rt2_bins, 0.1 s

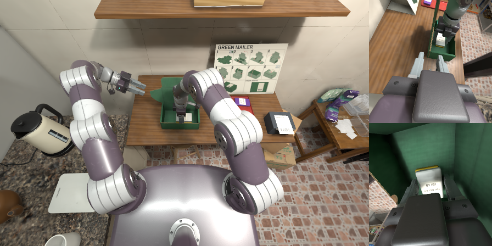R 489 17 32, 0 -1 -100, 100 -2 0, 66. L 556 222 191, -1 -83 -56, -100 0 1, 34. Base. Head 0 60. Camera 11 2 790, 50 0 -87, 0 -100 0

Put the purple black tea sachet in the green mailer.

0 128 128 138 128 128 128 75 128 128 128 128 128 128 162 128 128 128 128 128
